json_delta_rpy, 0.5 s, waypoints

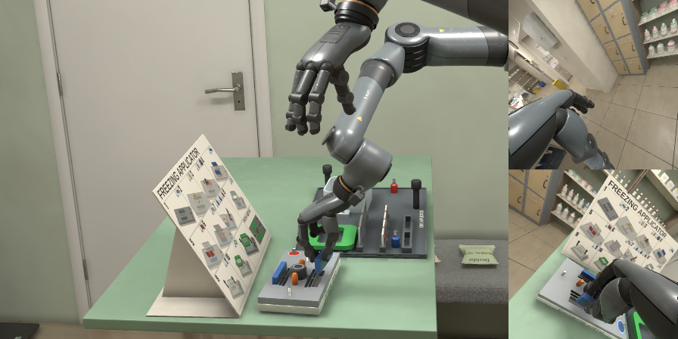R 601 2 94, 0 -1 -100, 93 -37 0, 7, tips 17 34 123, 24 57 125, 6 58 124, -13 42 57. L 602 337 462, 0 0 -100, -71 -70 0, 96, tips 17 13 122, 29 -106 123, 6 -107 125, -18 -107 121. Camera 682 1517 748, 2 -96 -29, -100 0 -7

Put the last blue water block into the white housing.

{"right": {"position": {"x": 7.1, "y": 8.1, "z": -16.9}, "rotation": {"roll": 0.6, "pitch": -0.2, "yaw": 5.7}, "grip": 0.00, "thumb": {"thumb_x": 2.1, "thumb_y": 14.9, "thumb_z": -4.8}, "index": {"index_x": -0.9, "index_y": -8.2, "index_z": -3.2}, "middle": {"middle_x": 0.0, "middle_y": -6.5, "middle_z": -2.9}, "ring": {"ring_x": 0.2, "ring_y": -0.8, "ring_z": 0.6}}, "left": {"position": {"x": -0.2, "y": -0.3, "z": 0.1}}}
